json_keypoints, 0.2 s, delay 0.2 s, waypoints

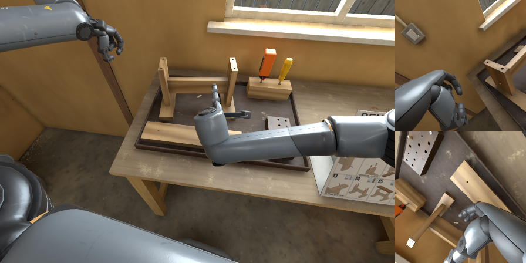R 575 99 1027, 97 26 0, 0 -1 -100, 92, tips 17 -8 123, 29 101 124, 6 101 124, -17 101 121. L 599 463 1113, 1 0 -100, -99 -12 -1, 9, tips 17 -29 107, 26 -64 109, 6 -44 75, -13 -40 67. Base. Camera 121 21 1464, 57 17 -80, 29 -96 0
{"right": {"points": [458.7, 67.7, 1026.4, 574.5, 98.8, 1082.7, 574.9, 98.2, 970.6], "thumb": [16.6, -7.8, 123.4], "index": [28.6, 101.0, 124.5], "middle": [5.6, 100.6, 124.1], "ring": [-17.4, 101.0, 121.4]}, "left": {"points": [597.4, 463.0, 1233.0, 584.3, 461.7, 1112.9, 612.9, 465.2, 1113.2], "thumb": [17.2, -28.6, 107.3], "index": [25.5, -64.0, 109.3], "middle": [5.6, -44.0, 74.9], "ring": [-13.1, -40.4, 66.5]}, "base": [0.0, 0.0, 0.000]}

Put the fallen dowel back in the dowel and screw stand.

{"right": {"points": [439.0, 115.0, 997.4, 556.0, 140.9, 1053.3, 556.5, 140.4, 942.3], "thumb": [16.6, -7.3, 123.2], "index": [28.6, 100.5, 124.6], "middle": [5.6, 101.2, 124.1], "ring": [-17.6, 100.3, 121.4]}, "left": {"points": [598.0, 462.9, 1232.8, 584.5, 461.5, 1112.7, 613.9, 465.0, 1113.0], "thumb": [17.0, -27.9, 107.5], "index": [25.7, -65.3, 109.7], "middle": [5.6, -44.0, 75.0], "ring": [-13.2, -40.4, 66.6]}}
